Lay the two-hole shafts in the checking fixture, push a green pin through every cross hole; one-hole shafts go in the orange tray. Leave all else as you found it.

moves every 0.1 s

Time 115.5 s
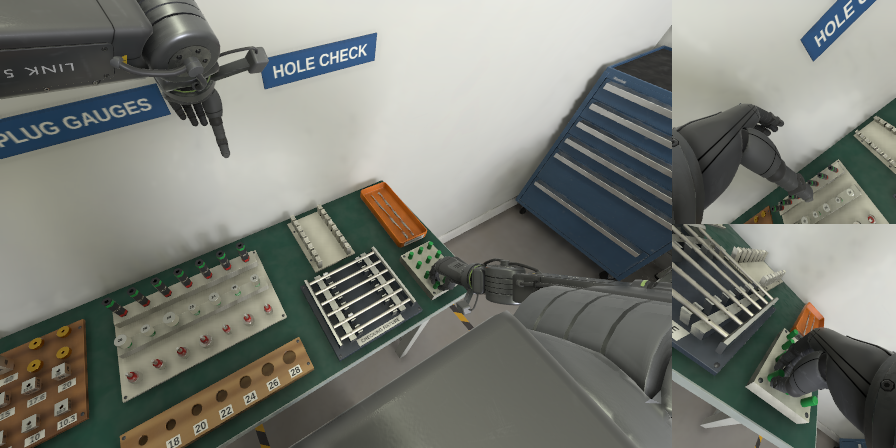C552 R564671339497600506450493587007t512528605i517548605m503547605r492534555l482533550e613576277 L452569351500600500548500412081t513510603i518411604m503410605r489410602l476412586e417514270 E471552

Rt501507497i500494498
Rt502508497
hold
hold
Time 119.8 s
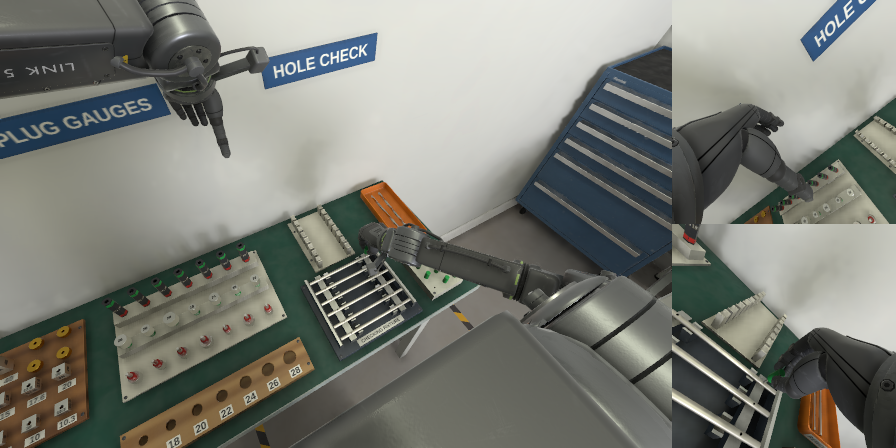C552 R519663360497599514451486586006t512529604i518548605m503547606r492534555l482533550e592601292 L452569351500600500548500412081t513510603i518411604m503410605r489410602l476412586e418514270 E471552

hold
hold
hold
hold
hold
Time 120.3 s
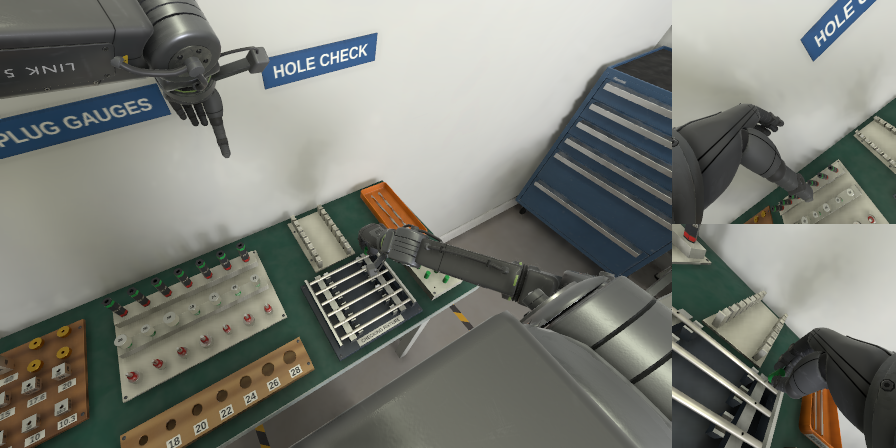C552 R519664360497599514451486586005t512530604i518548605m503547606r492534555l482533550e592601292 L452569351500600500548500412081t513510603i518411604m503410605r489410602l476412586e418514270 E471552

hold
R499502500499500498500
R498504500498500497500
R498507500498500497500
R499508500
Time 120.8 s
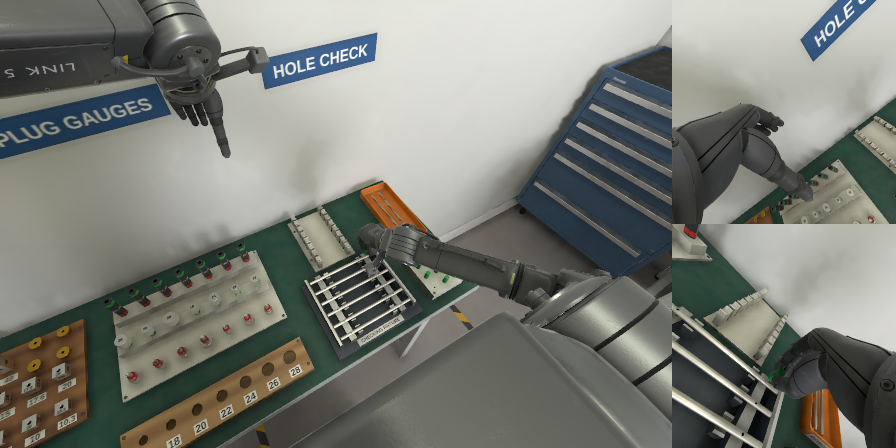C552 R519665360499599513450488586005t512530604i518548605m503547606r492534555l482533550e590602293 L452569351500600500548500412081t513510603i518411604m503410605r489410602l476412586e418514270 E471552

R499506499
hold
hold
hold
Rt500500501i500499500
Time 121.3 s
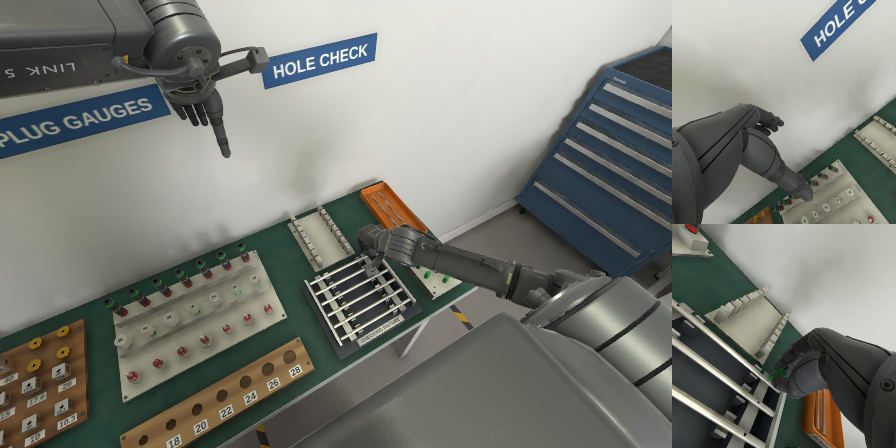C552 R519666360500599512450489586005t512530604i518548605m503547606r492534555l482533550e590602294 L452569351500600500548500412081t513510603i518411604m503410605r489410602l476412586e418514270 E471552

Ri500499500
R500500499t500500499i500501500m500501500
R500496499t500500499i500501500m500502500
R501488498t500499499i500502500m500503500
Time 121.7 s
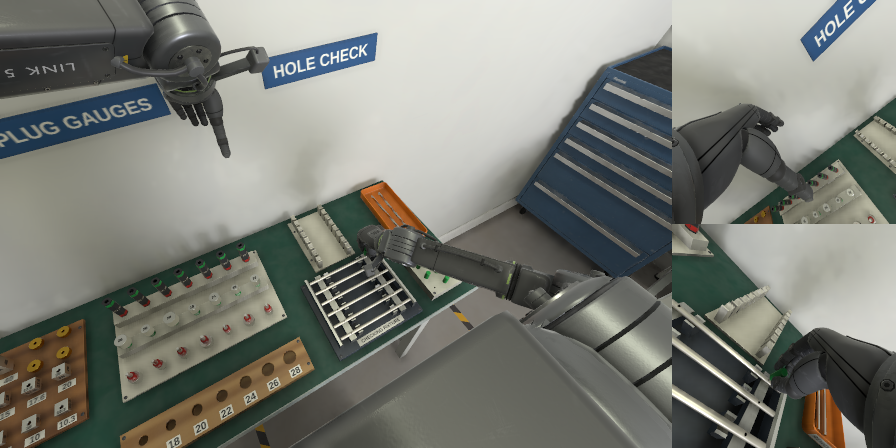C552 R519667360500599512450489586008t512528604i518549606m503548606r492534555l482533550e590602293 L452569351500600500548500412081t513510603i518411604m503410605r489410602l476412586e418514270 E471552

R502481497500500501500t500498500i499502500
R508482495500500504500
R513489494500500506500i500503500m500503500
R513500494500500506500i502502500m501503500
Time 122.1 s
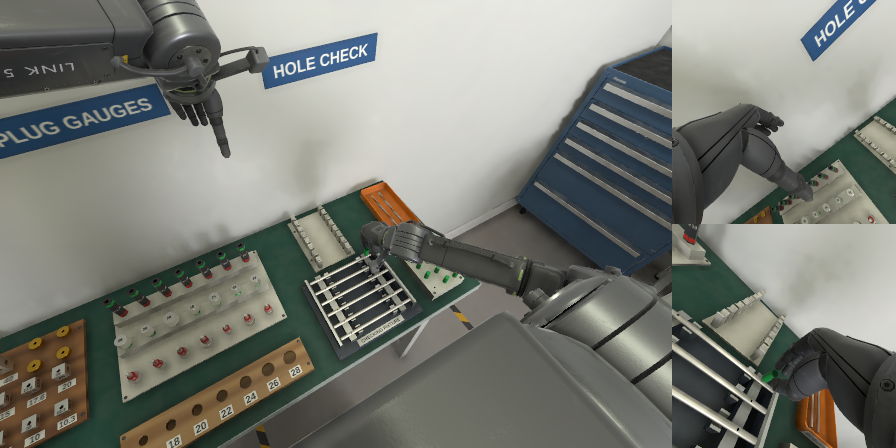C552 R521662359497599512451488586012t512527604i517552606m503551606r492534555l482533550e594599293 L452569351500600500548500412081t513510603i518411604m503410605r489410602l476412586e418514270 E471552

R508509495
R504514497t501499501m502501500
R501516498i501500500
R500516498500500500500
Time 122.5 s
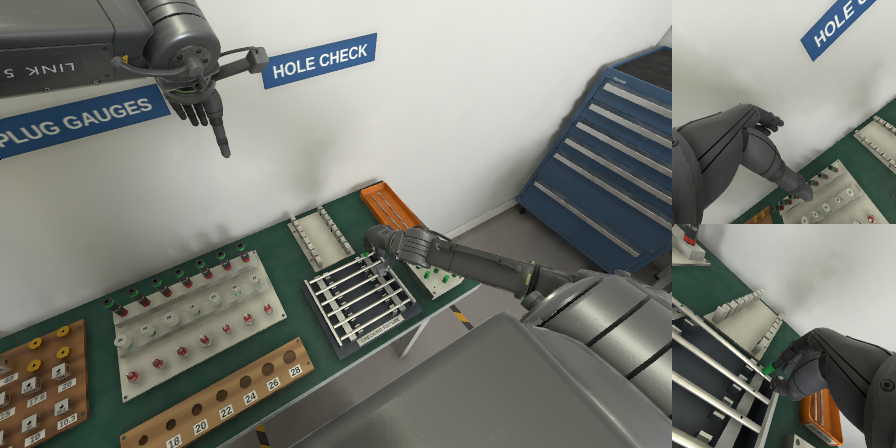C552 R523665359493599512451486586015t513526604i519553606m505553606r492534555l482533550e595599291 L452569351500600500548500412081t513510603i518411604m503410605r489410602l476412586e417514270 E471552

R500513499
Ri501501500
hold
R500511497
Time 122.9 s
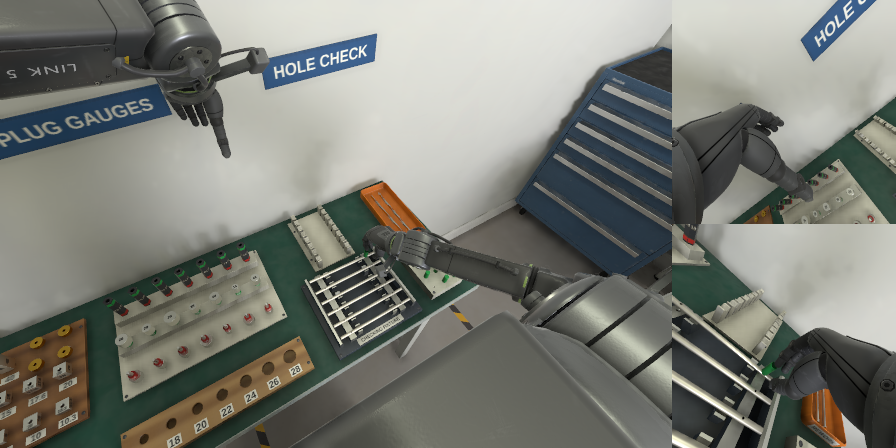C552 R523666360492599514452484586015t513526605i519553605m505553606r492534555l482533550e594600292 L452569352500600500548500412081t513510603i518411604m503410605r489410602l476412586e418514271 E471552

hold
Ri501501501
hold
R500508497i501501502
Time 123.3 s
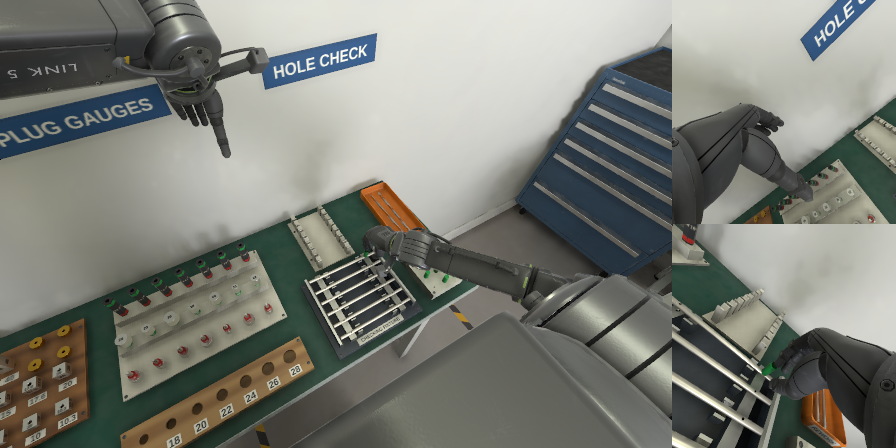C552 R523666360491599514452484586015t513526605i520553604m505553606r492534555l482533550e594600291 L452569352500600500548500412081t513510603i518411604m503410605r489410602l476412586e418514271 E471552

R500505497
R502499496i501501502
R505492495
R515488492
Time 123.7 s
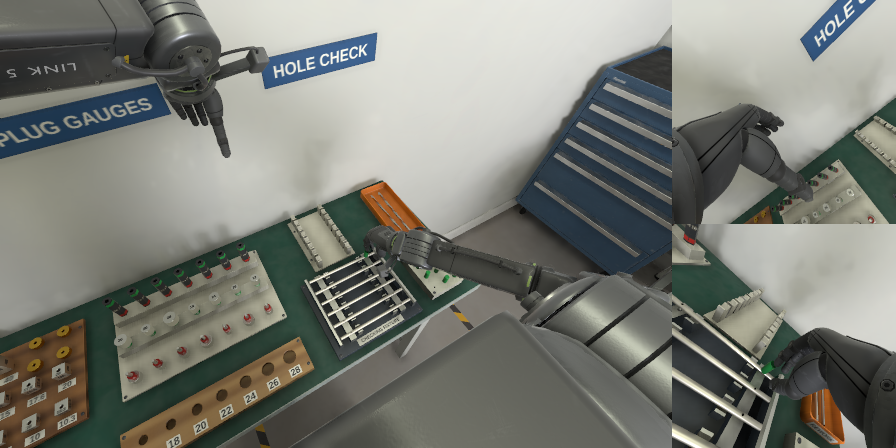C552 R524665359492599513451485586015t513526605i521554606m505553606r492534555l482533550e595599291 L452569352500600500548500412081t513510603i518411604m503410605r489410602l476412586e418514270 E471552

R529487489498500498500
R543490483i499499499
R554495480497499498500
R559499478497499498500
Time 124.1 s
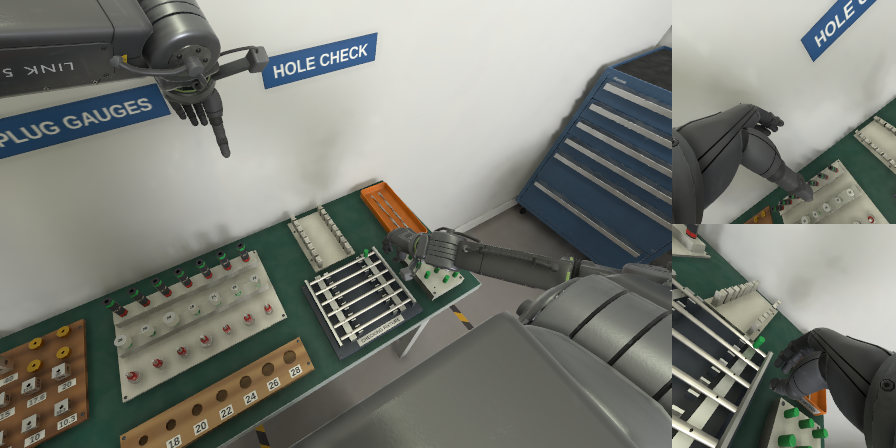C552 R538662354494599510451488586015t513526605i520553605m505553606r492534555l482533550e604589289 L452569351500600500548500412081t513510603i518411604m503410605r489410602l476412586e417514270 E471552

R561501479497499498500
R561503479497500498500
R560503479497500498500
R556504479
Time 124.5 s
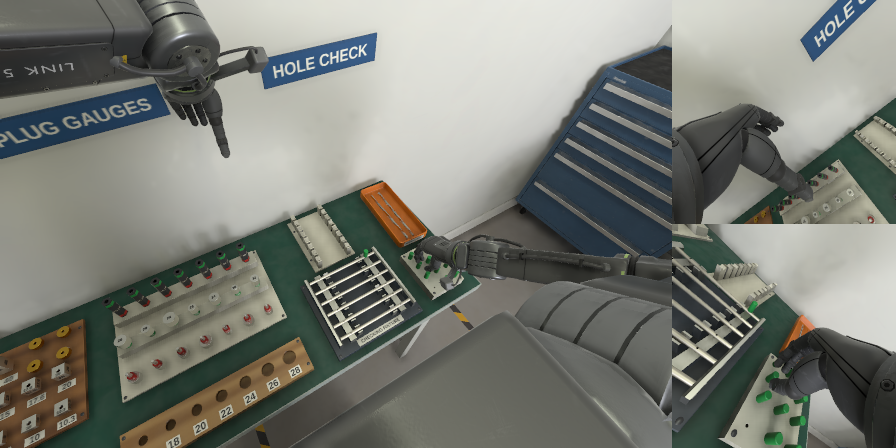C552 R557663348495600507451492587015t513526605i520553605m505553606r492534555l482533550e612575284 L452569351500600500548500412081t513510603i518411604m503410605r489410602l476412586e417514270 E471552

R550506481498500499500
R540507484
R528506489
R517505493
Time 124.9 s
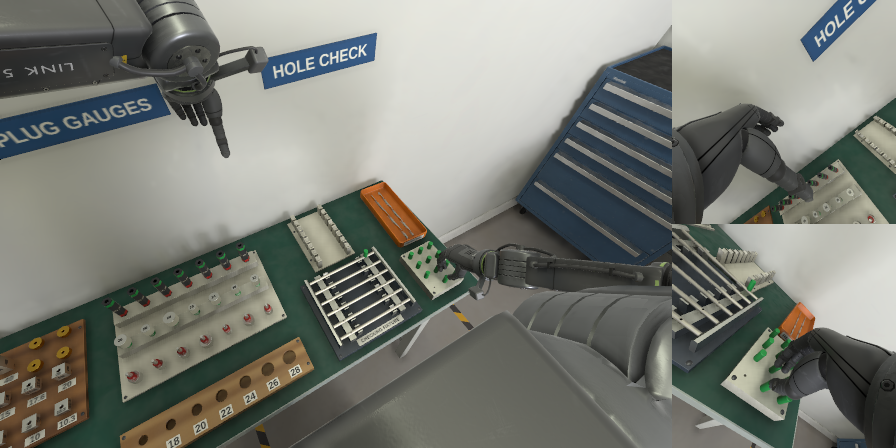C552 R569665343496600506450493587015t513526605i520553605m505553606r492534555l482533550e615570279 L452569351500600500548500412081t513510603i518411604m503410605r489410602l476412586e417514270 E471552

R508502496500500499500
hold
hold
hold
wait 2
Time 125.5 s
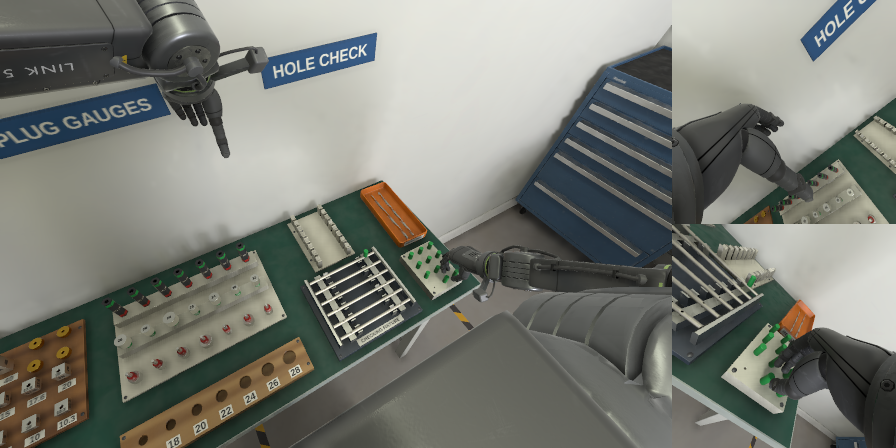C552 R571666343497600506450493587015t513526605i520553605m505553606r492534555l482533550e615570278 L452569351500600500548500412081t513510603i518411604m503410605r489410602l476412586e417514270 E471552

hold
R500502499
R500505499
R500509499
R500512498
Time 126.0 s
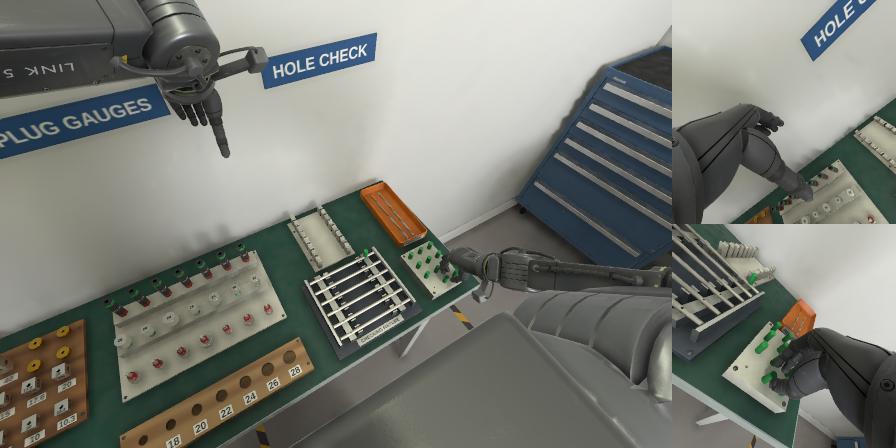C552 R571667343496600506450493587015t513526605i520553605m505553606r492534555l482533550e615571278 L452569351500600500548500412081t513510603i518411604m503410605r489410602l476412586e417514270 E471552

R500511498
R500509499
hold
hold
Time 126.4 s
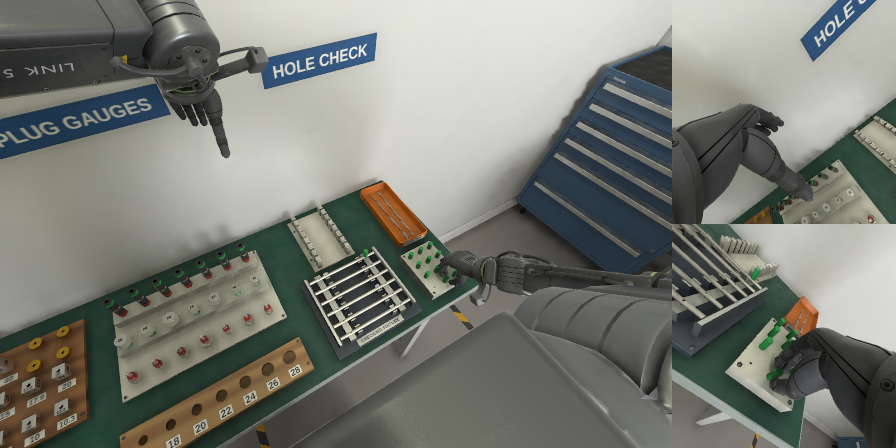C552 R571671343496600506450493587015t513526605i520553605m505553606r492534555l482533550e614574278 L452569351500600500548500412081t513510603i518411604m503410605r489410602l476412586e417514270 E471552

hold
hold
Rt500504500i498495500m498494500
hold
hold
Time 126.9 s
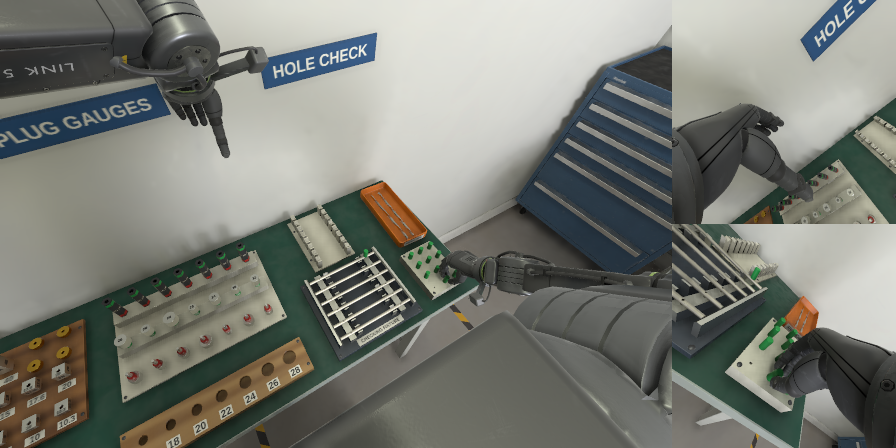C552 R571671343497600506450493587008t513528605i518550606m504548606r492534555l482533550e614574278 L452569351500600500548500412081t513510603i518411604m503410605r489410602l476412586e417514270 E471552

Ri499497500
Rt500503499i499496499
Rt500505498i499494498
Rt500506498i500493497
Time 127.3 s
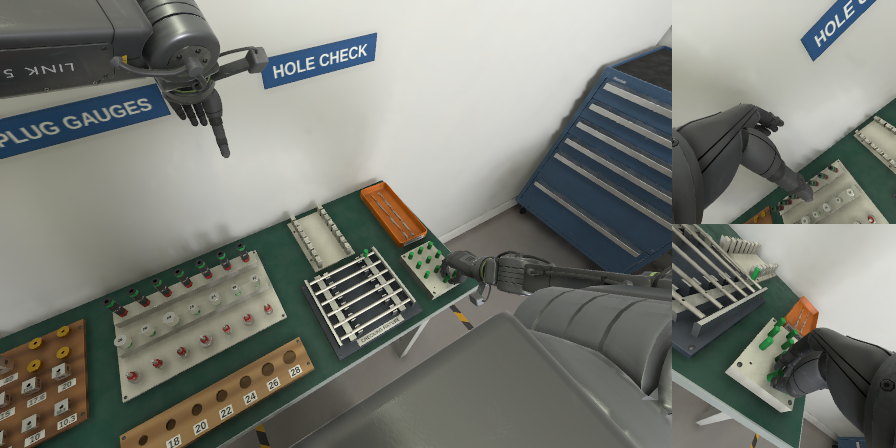C552 R571671343497600506450493587007t512528605i517548606m503547606r492534555l482533550e614574278 L452569351500600500548500412081t513510603i518411604m503410605r489410602l476412586e417514270 E471552

Rt501507498i500493497
Rt501508498
Rt502510498i500493497
hold
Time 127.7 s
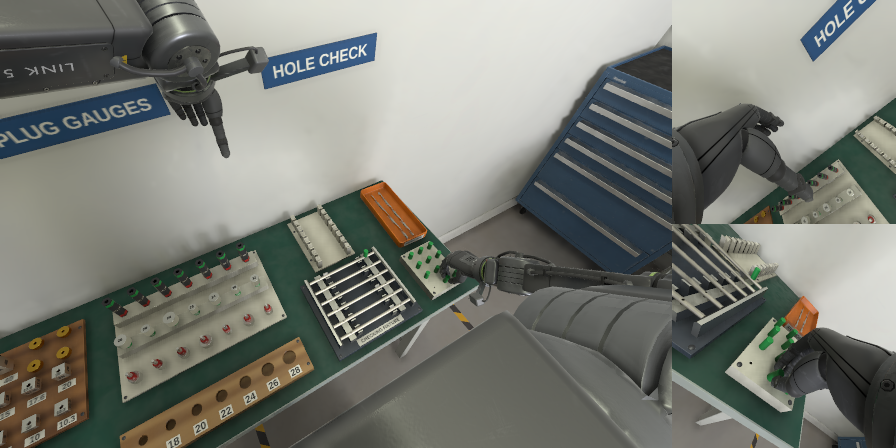C552 R571671343497600506450493587006t512529605i518548605m503547606r492534555l482533550e614574278 L452569351500600500548500412081t513510603i518411604m503410605r489410602l476412586e417514270 E471552

hold
hold
R499496498
R499492498
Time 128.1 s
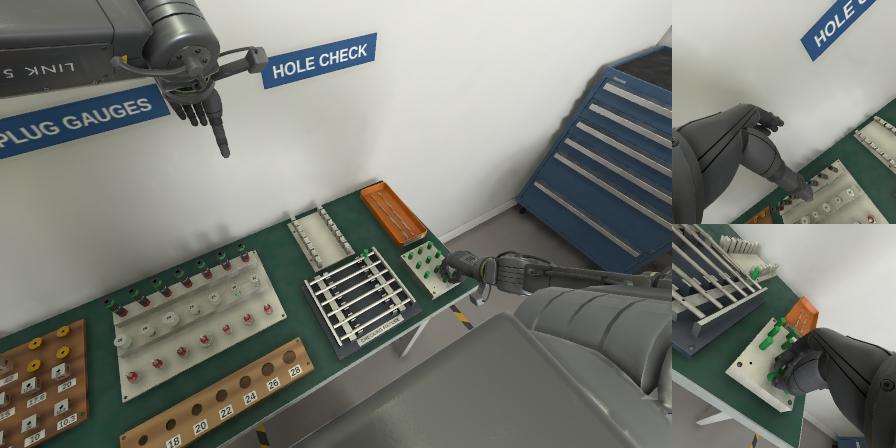C552 R571670343497600506450493587005t511530605i519548605m503547606r492534555l482533550e614574278 L452569351500600500548500412081t513510603i518411604m503410605r489410602l476412586e417514270 E471552

R500484499
R499476499
R493468500
R485464499e506487489
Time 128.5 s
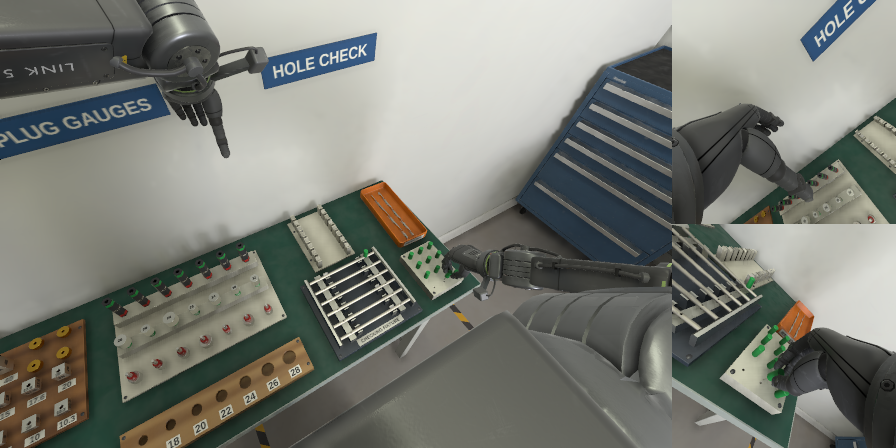C552 R570663343497600506451493587005t511530605i519548605m503547606r492534555l482533550e615569278 L452569351500600500548500412081t513510603i518411604m503410605r489410602l476412586e417514270 E471552

R469467499e502505485
R454474498
R439484498
R430491499
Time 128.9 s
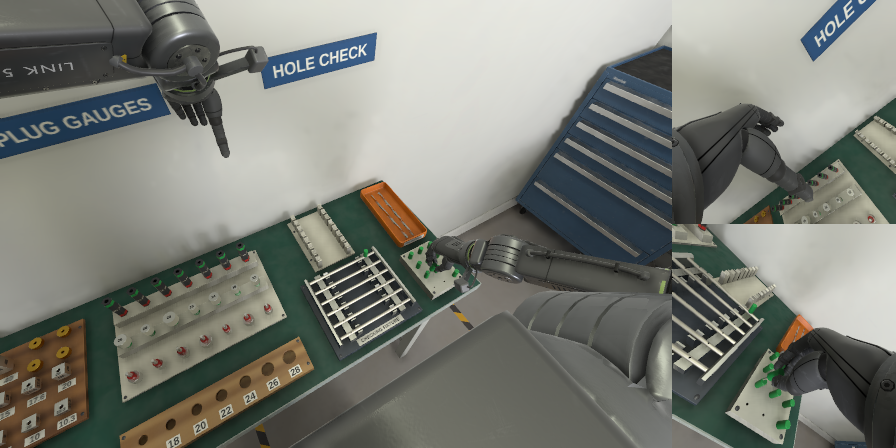C552 R556655343497600506451494587005t511530605i519548605m503547606r492534555l482533550e615573275 L452569351500600500548500412081t513510603i518411604m503410605r489410602l476412586e417514270 E471552

R426496499
R424498500
R424499499
R423498499
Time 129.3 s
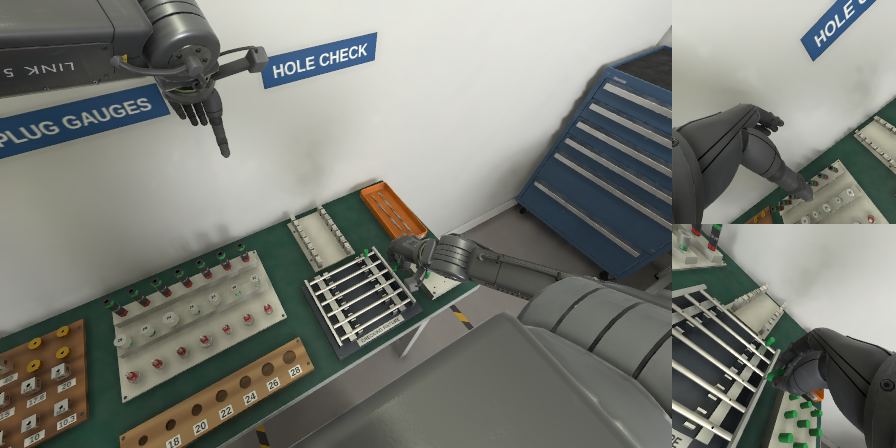C552 R533655343497600506451494587005t511530605i519548605m503547606r492534555l482533550e607589279 L452569351500600500548500412081t513510603i518411604m503410605r489410602l476412586e417514270 E471552

R423498499
R422498499
R424499500
R426501499
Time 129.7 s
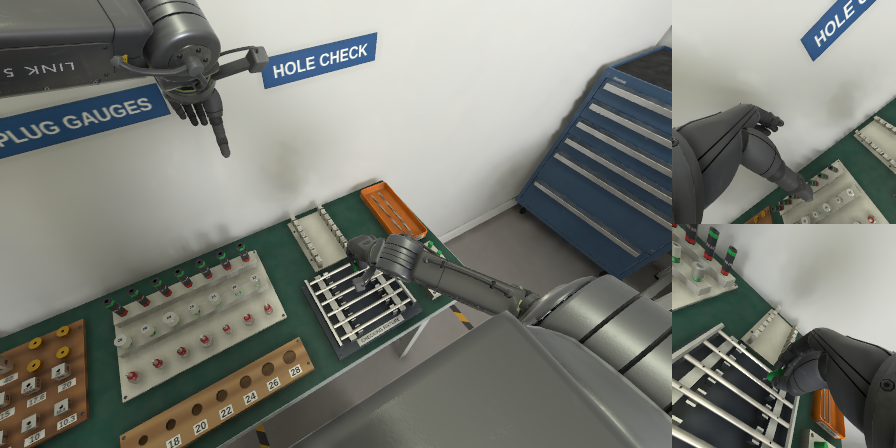C552 R508655343497600506451494587005t511530605i519548605m503547606r492534555l482533550e590607283 L452569351500600500548500412081t513510603i518411604m503410605r489410602l476412586e418514270 E471552

R435506499
R445510499
R460511499
R474509498
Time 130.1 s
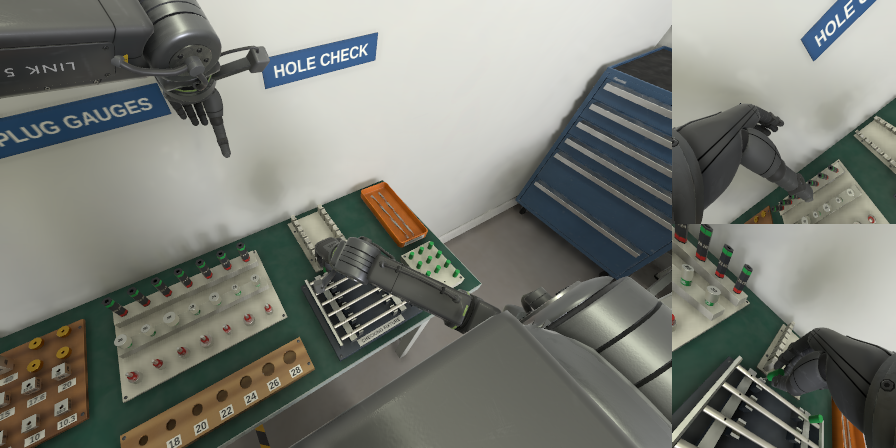C552 R492658343497600505450494587005t511530605i519548605m503547606r492534555l482533550e573617285 L452569351500600500548500412081t513510603i518411604m503410605r489410602l476412586e418514270 E471552

R486506498
hold
hold
hold
hold
